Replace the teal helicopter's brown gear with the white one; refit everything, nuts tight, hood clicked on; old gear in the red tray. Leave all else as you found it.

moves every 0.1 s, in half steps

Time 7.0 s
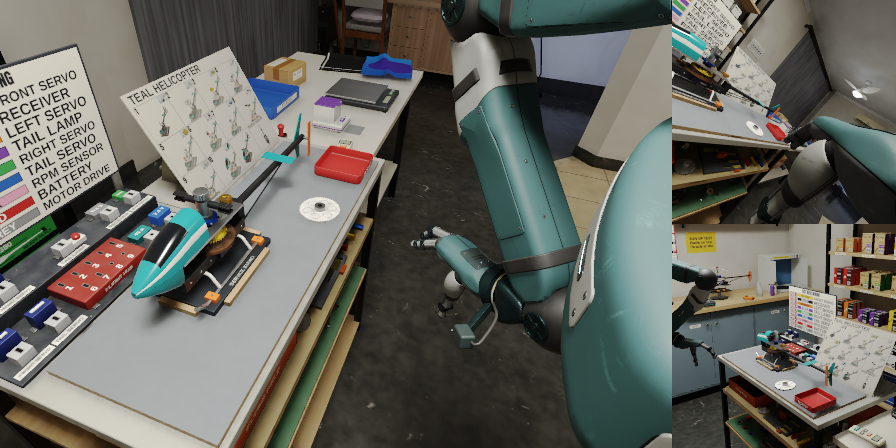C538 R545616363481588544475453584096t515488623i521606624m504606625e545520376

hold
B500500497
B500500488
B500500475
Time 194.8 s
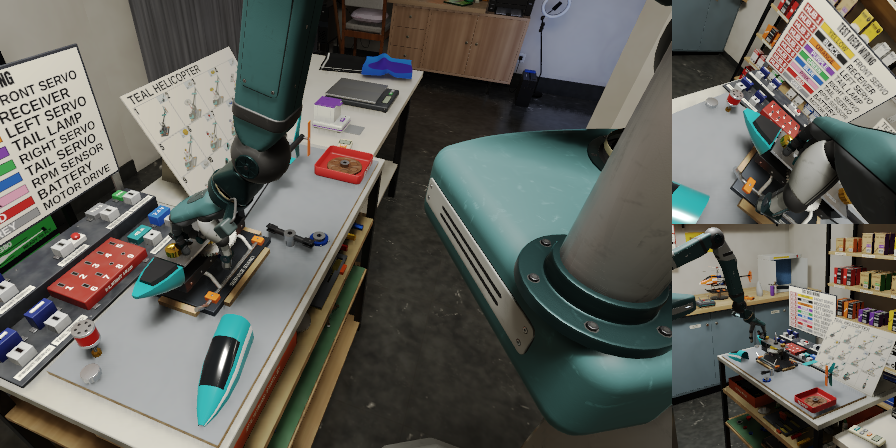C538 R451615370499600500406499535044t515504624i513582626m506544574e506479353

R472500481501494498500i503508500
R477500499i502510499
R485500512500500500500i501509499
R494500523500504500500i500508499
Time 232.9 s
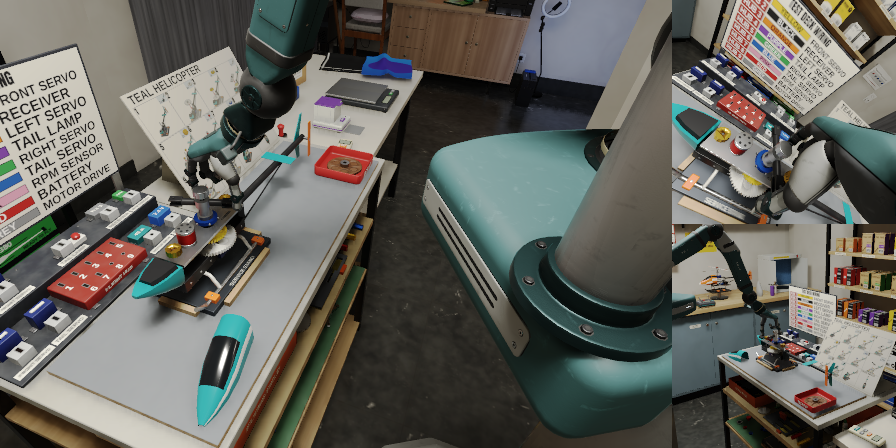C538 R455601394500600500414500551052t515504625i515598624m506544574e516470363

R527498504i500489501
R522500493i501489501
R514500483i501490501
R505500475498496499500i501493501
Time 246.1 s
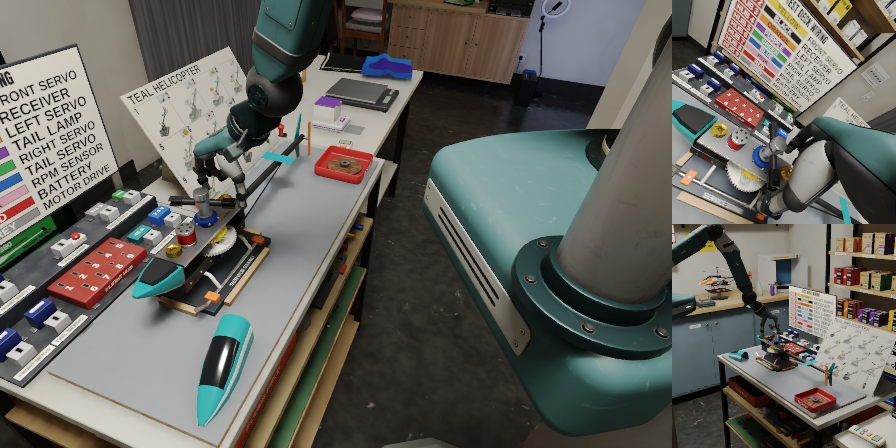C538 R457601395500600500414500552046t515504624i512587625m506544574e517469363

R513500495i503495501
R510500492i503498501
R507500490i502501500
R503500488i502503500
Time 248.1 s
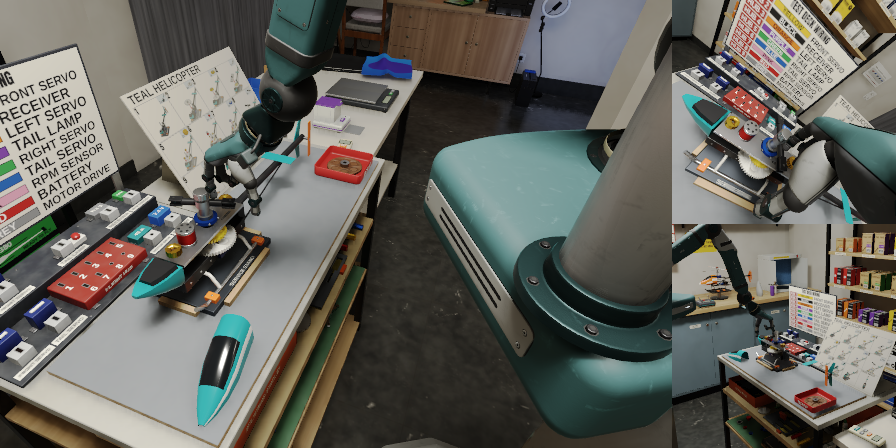C538 R462601391501600500414501551054t515500625i517594626m506544574e518467362

R503458492i500514497
R497462469501494503500i500510498
R498486436500488500500i499499500
R498514404500480500500i498490502
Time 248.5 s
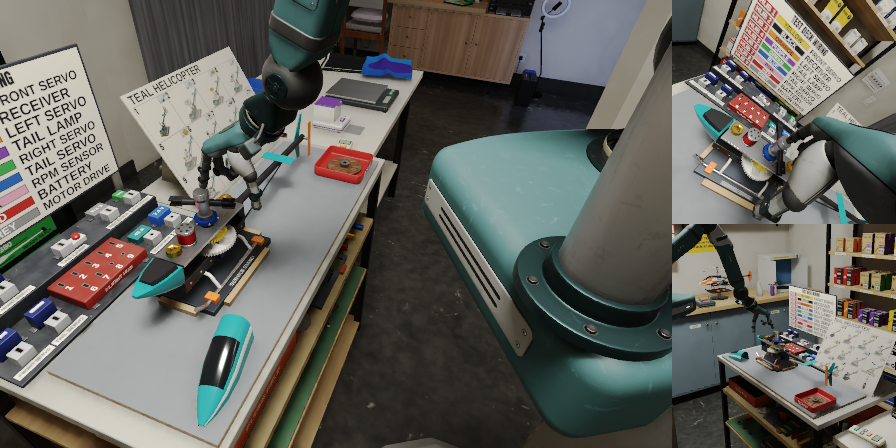C538 R463595385500600500412500547061t515499625i517606623m506544574e521462358

R497532384500476500500i499489502
R498546375500474500500i499494501
R499556374498474499500
R498566382498474499500
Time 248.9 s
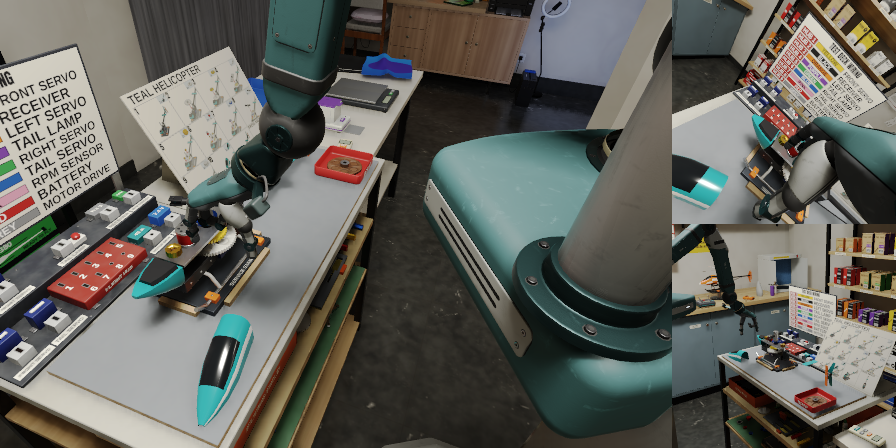C538 R463604361500600501405500531056t515499624i515596625m506544574e513466348

R498576390499476502500i500499500
R497580408499480502500
R498580431499484502500
R499572456
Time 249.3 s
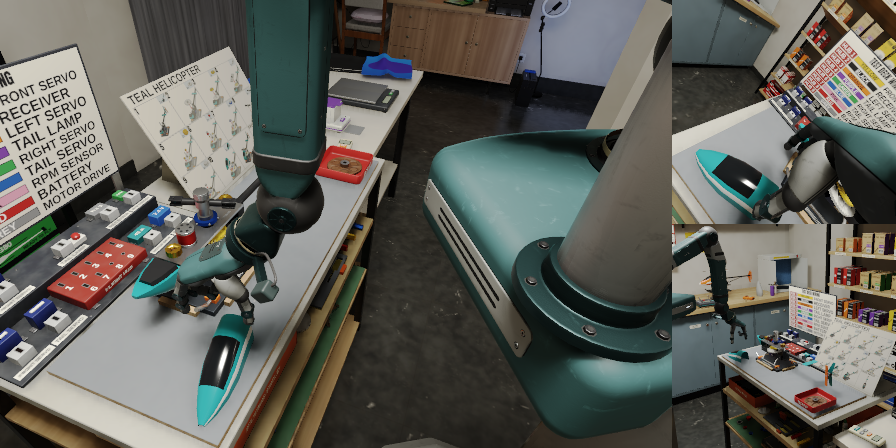C538 R463620343500600501401500516056t515499624i515595625m506544574e502480340

R500560476499496502500
R500538490500498500500
hold
hold
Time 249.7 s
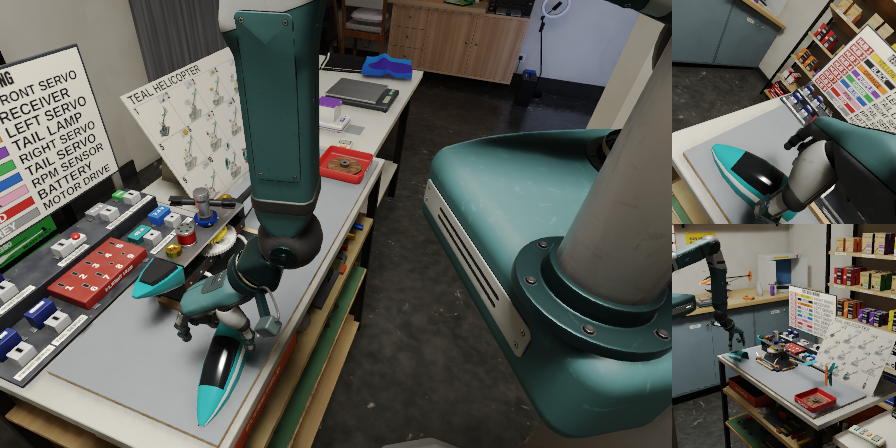C538 R462628340500600500401500514056t515499624i515595625m506544574e498488339

hold
hold
Rt500498500i501503500m500500507
Rt500495500i503506500m499505525
Rt500492499i505509499m498530544
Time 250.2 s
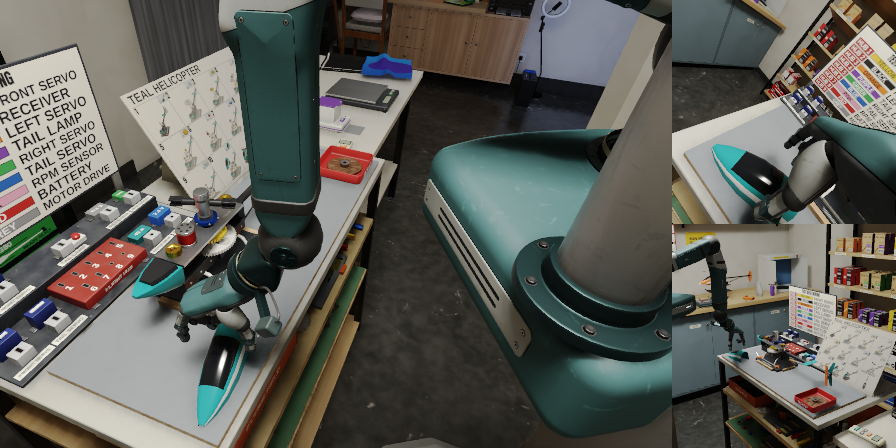C538 R462628340500600500401500514060t515496624i516599625m507543585e498488338

Rt500492499i505507499m495552540
Rm499553523
Rm502531505
Rt500499500m502515500
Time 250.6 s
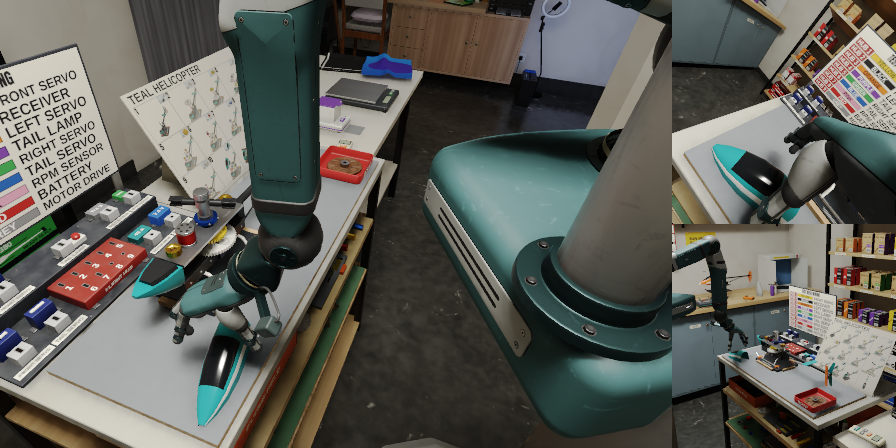C538 R462628340500600500401500514096t515488623i521606624m503600626e498488338

hold
hold
R504524501500502500500t500508501i500493501m500491499
R506550502t500513501i500488501m500489499
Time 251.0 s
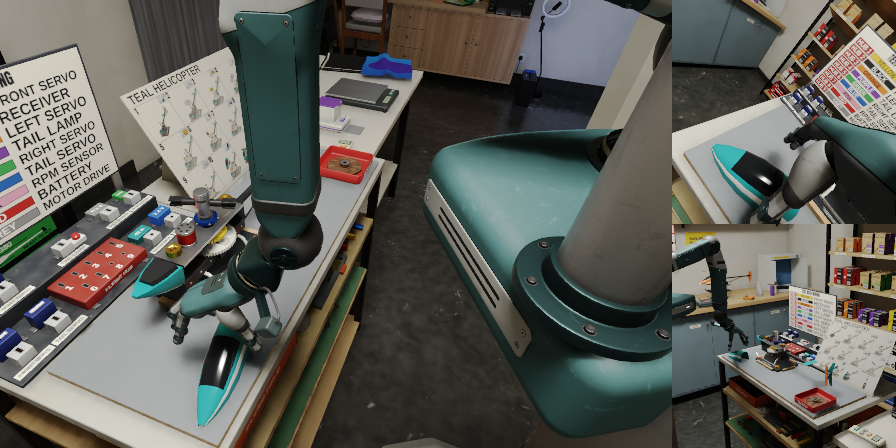C538 R463630340500600500401500515096t515490624i521603625m504603626e498489339

R504562501500502500500t500514501i500487501m500489500
R500558500t500503500i500499500m500499500
R500544500t500507500i500496500m500497500
R500530500t500502500i500500499m500499500
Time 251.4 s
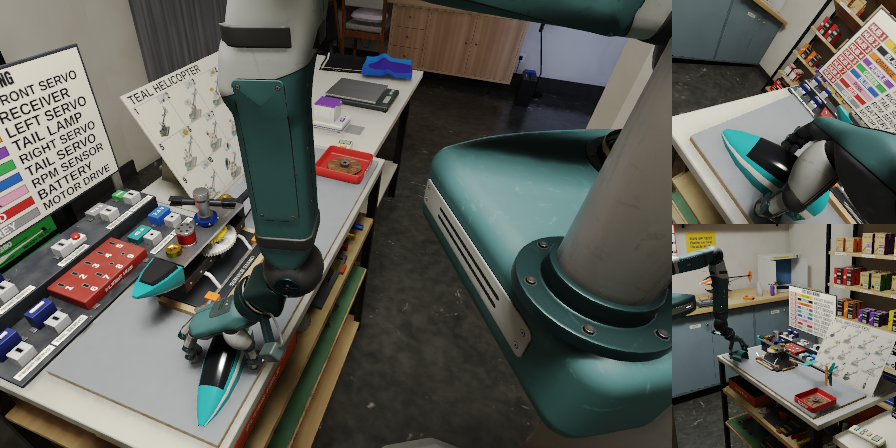C538 R463642340500600500401500515077t515502624i521593626m504594625e495501339

R500514500t500507500i500497500m500497500
R500504500t500501500i499500500m500499500
R503500499500500500500t500505500i500496500m500498500
R503500499t500498500i500498500m500497500
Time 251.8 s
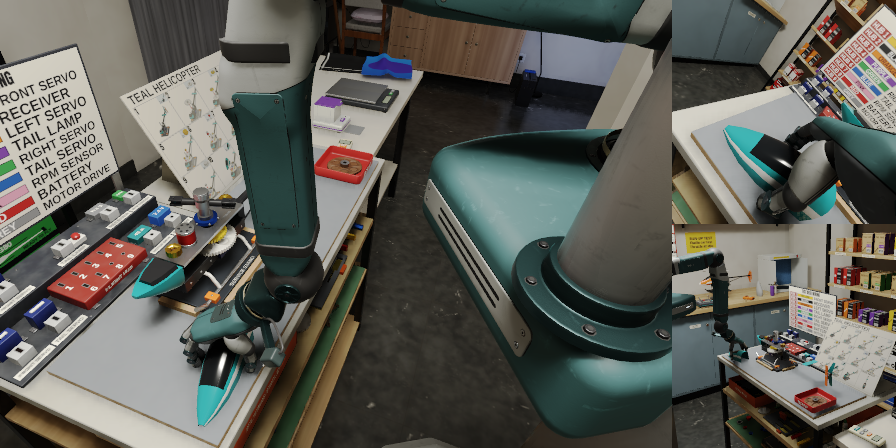C538 R463644340500600500401500515070t515507624i521590625m504592625e494503339

hold
hold
Rt500511500i500488500m500489500
Rm500488500
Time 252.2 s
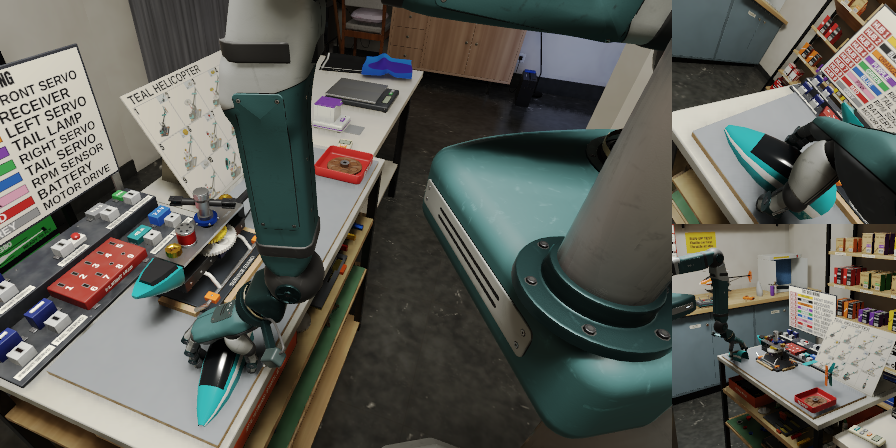C538 R463644340500600500401500515064t515507625i521586626m504587625e494503339

Rt500511500i500489500m500488500
Rt500498500i500500499m500495500
Rt501514498i500492499m500497499
Rt502531494i500482497m500493498
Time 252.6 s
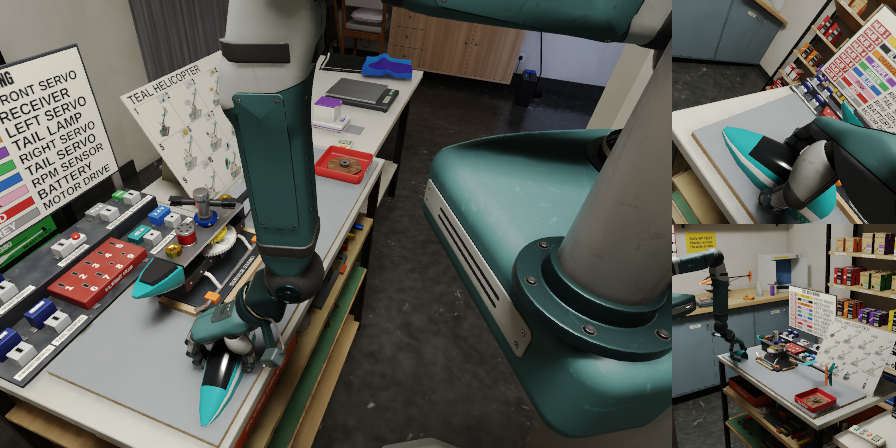C538 R463644340500600500401500515052t515512625i521579625m504579625e494503339

Rt503543487i499474494m500488496
Rt503540488
Rt504541487i499471493m500483496
Rt504539487i500471492
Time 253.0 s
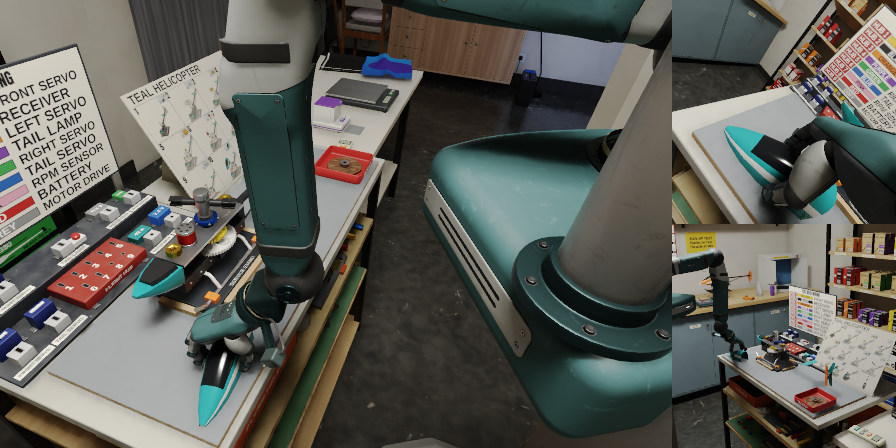C538 R463644340500600500401500515046t515517624i521577625m504578625e494503339

hold
hold
hold
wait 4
R499468504
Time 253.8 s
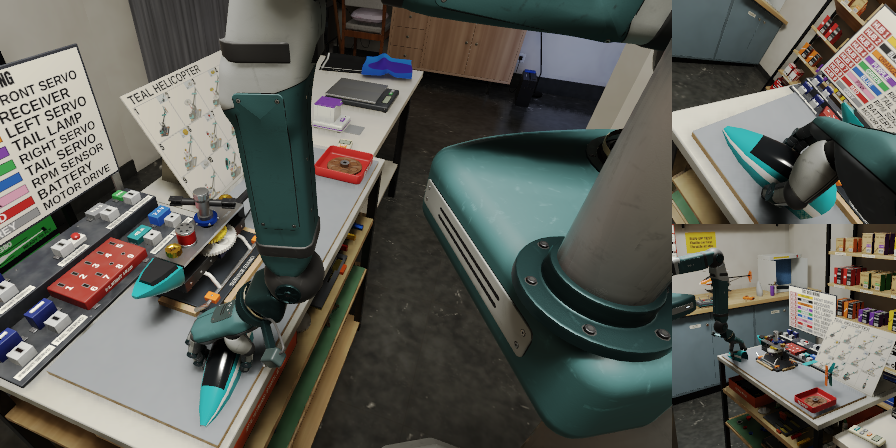C538 R463644340500600500401500515045t515517624i522577625m504577625e494503339

R497436508500502500500
R489406517500504500500
R481394528500506500500
R469392542500510500500
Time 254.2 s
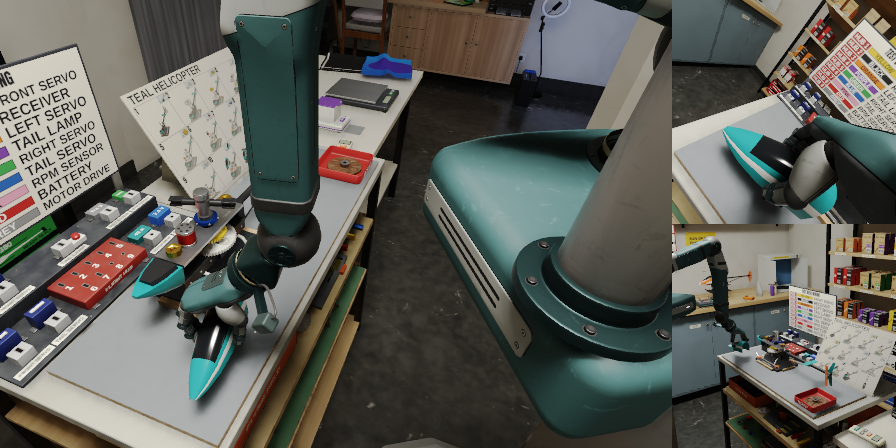C538 R461627343500600500402500518045t515517624i522577625m504577625e499486341

R461398553500512500500
R453406565500512500500
R449412574500514500500
R445422581498514499500
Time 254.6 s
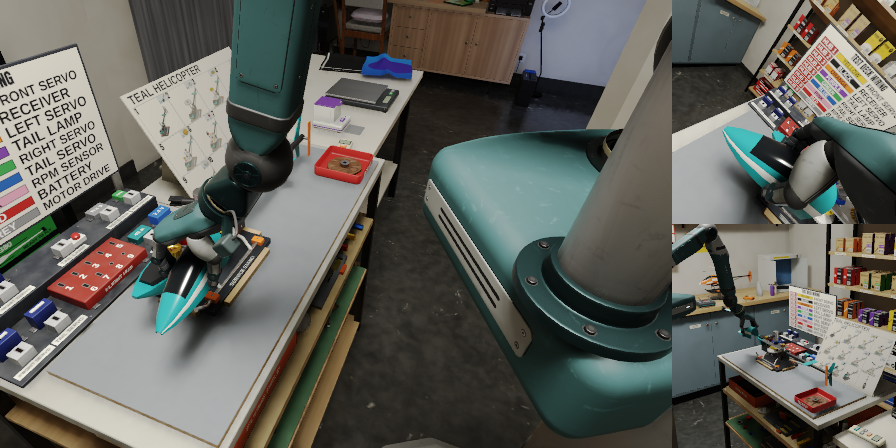C538 R452607356499600499404500526045t515517624i522577625m504577625e508471345

R445434581498514499500
R448450576500512500500
R454466568500510500500
R467498548500506500500
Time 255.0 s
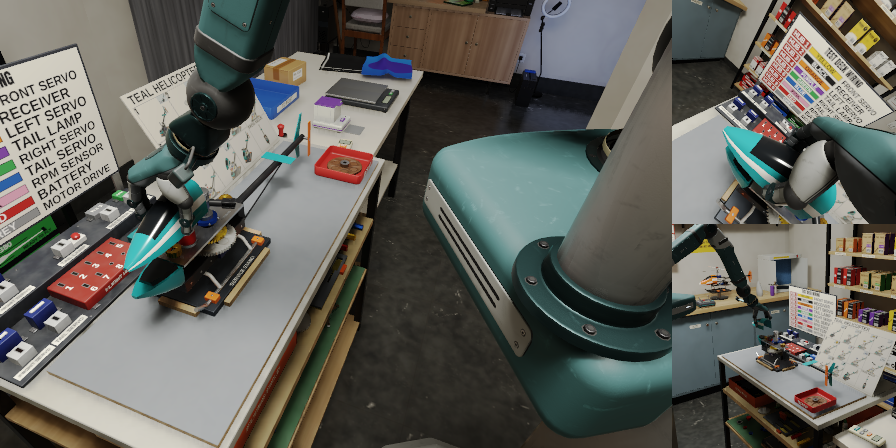C538 R441596371500600499406501535045t515517624i522577625m504577625e512468350

R481530528500504500500
R493560514
R498572506
R502566501
